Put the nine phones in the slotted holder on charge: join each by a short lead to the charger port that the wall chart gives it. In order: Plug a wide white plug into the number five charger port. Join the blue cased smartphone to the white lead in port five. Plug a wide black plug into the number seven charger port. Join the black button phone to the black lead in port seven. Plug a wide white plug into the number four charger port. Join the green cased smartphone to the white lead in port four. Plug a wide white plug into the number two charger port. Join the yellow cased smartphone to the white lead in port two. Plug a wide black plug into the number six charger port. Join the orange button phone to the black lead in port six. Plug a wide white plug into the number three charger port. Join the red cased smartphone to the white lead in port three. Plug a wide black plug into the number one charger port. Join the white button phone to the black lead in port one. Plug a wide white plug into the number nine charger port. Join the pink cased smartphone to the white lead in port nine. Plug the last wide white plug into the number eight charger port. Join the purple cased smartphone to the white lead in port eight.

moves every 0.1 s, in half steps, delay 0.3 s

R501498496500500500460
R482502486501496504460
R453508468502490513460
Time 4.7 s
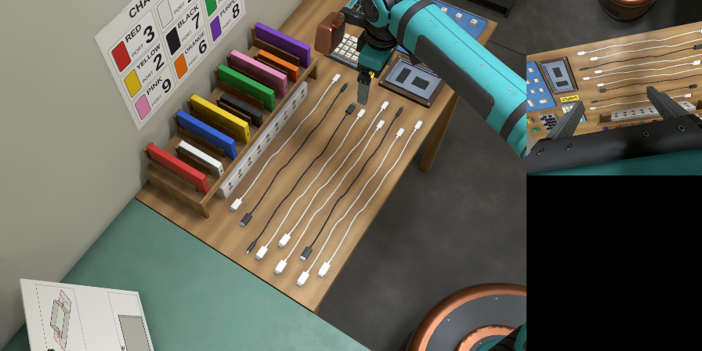C561 R550741436500600500449500414110

R428520453504482521460
R419532445505476527463
R421542445506472532500
R425546448507470534500
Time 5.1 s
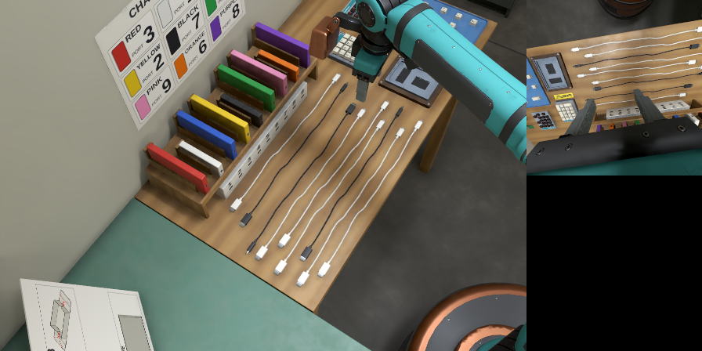C561 R541744431492600501456497410035

R427546448507470534500
R427546448505470534500
R424546450505470536500
R424546450505470536500
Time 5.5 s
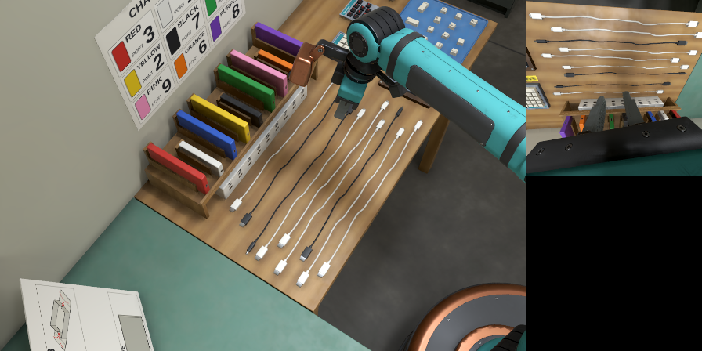C561 R529751422474597502472494404030

R424542450505472536500
R424542450505472534500
R422540450505472534500
R422540450505470534500
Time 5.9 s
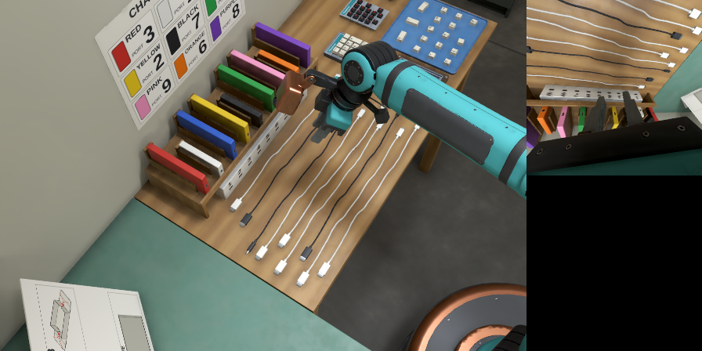C561 R513761412452588497494494400030

R422538452507470536500
R422536452507470536500
R420536451505470536500
R416538450505470534500
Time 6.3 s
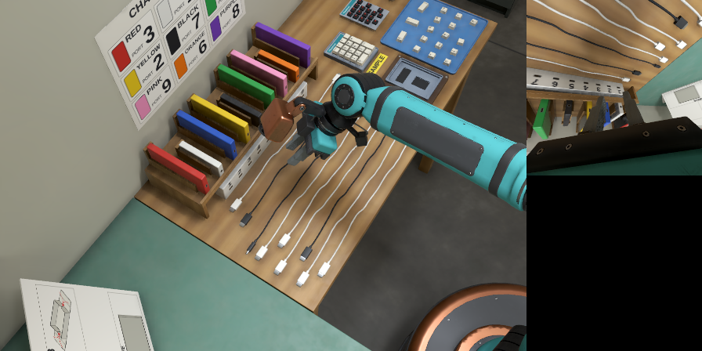C561 R499769404436576490514499401030

R417548455504474531500
R420556461505478527500
R432558472504482521500
R448550483501488515500
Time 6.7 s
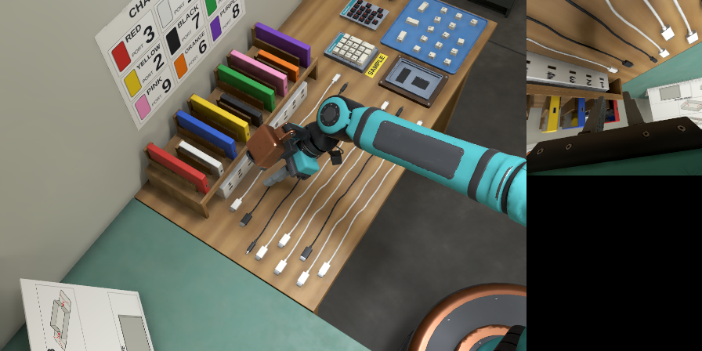C561 R483777395425563480530506405030

R469532492500494508500
hold
R498502498
hold
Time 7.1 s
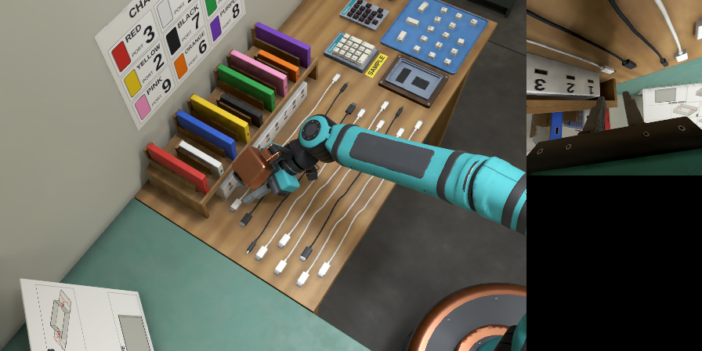C561 R475785393421557475536510407030

hold
hold
hold
hold
hold
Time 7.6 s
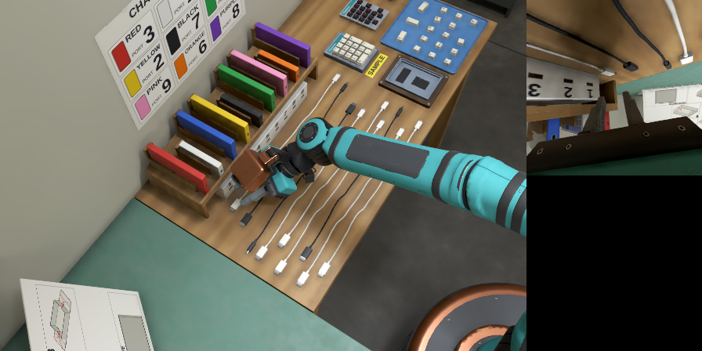C561 R474785392421556475536510407030

R500496498
hold
R502496498
R502496498
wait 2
R500500500
R489516502
R479534504
R473546505
R477546502
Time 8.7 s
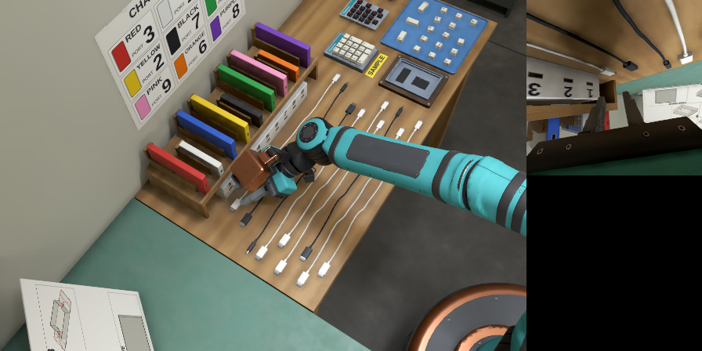C561 R474786393421556475536511407030

R486536499
R492528498
R496516497
R498510498
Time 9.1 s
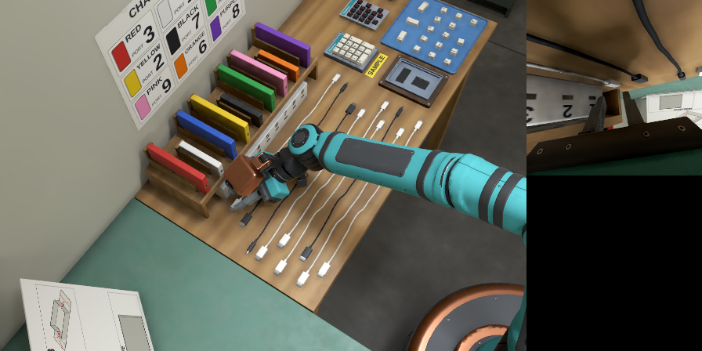C561 R469795393421556475536510407030

hold
hold
hold
R502498498500500500470
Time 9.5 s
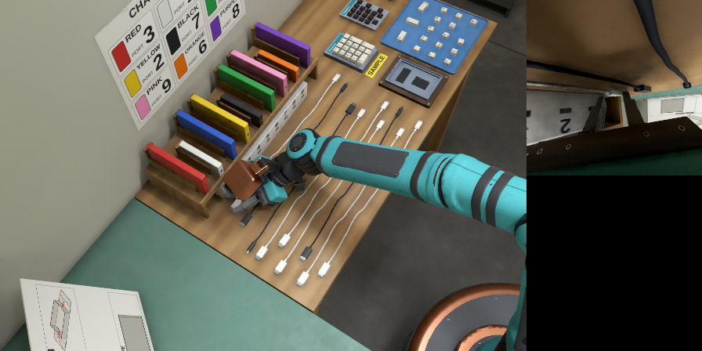C561 R469797393421556475536510407030

hold
hold
hold
hold
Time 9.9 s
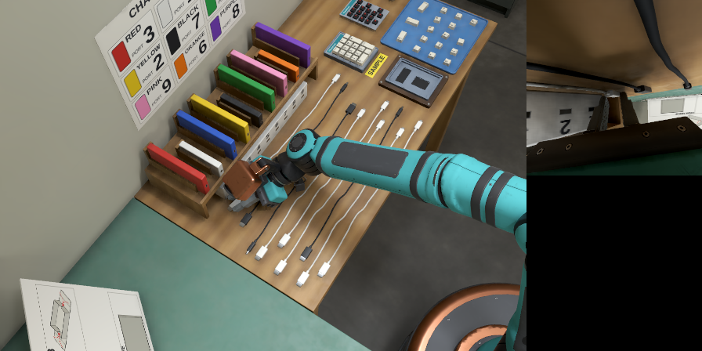C561 R469797393421556475536510407015

hold
R519476486
R540450473
R563422470500506500500
R576408479500514500500
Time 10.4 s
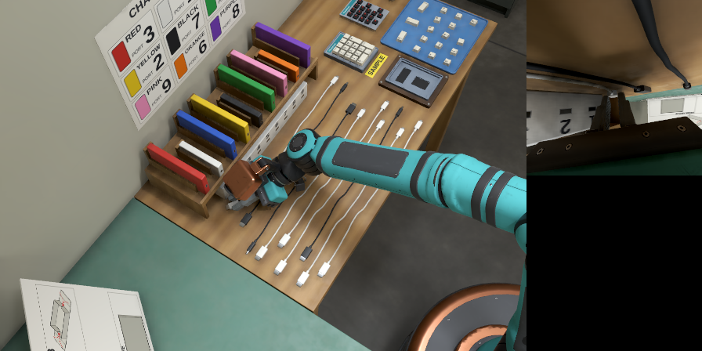C561 R469797393421556475536510407015

R578402495498524500500
R580400510496532499500
R579402522496536499500
R580404528496540501500
